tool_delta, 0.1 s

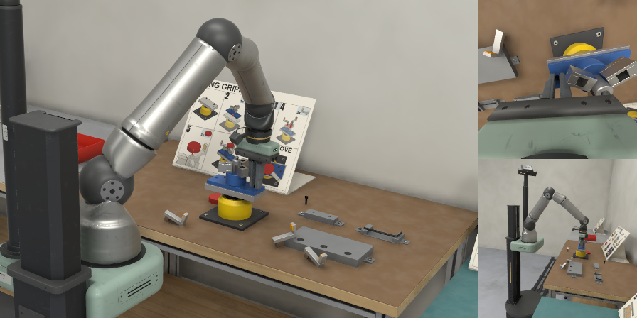R 75 728 1930, 0 100 0, -79 0 61, 9. Base. Camera 1691, 1 32 95, 100 -4 0

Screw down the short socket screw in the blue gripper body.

R500499500500501542491 B500500500
